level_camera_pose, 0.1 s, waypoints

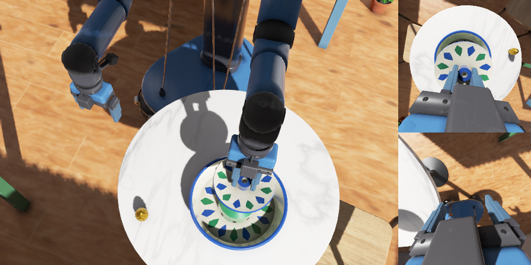R -258 983 567, 0 100 0, -92 0 39, 94. L 110 864 319, -6 97 -23, -97 0 23, 31. Camera 1067, 1 89 45, 100 -1 0
R436746392500600500408500539094 L528716330494597477403500523031

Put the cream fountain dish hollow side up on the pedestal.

L527723330494597476403500523000
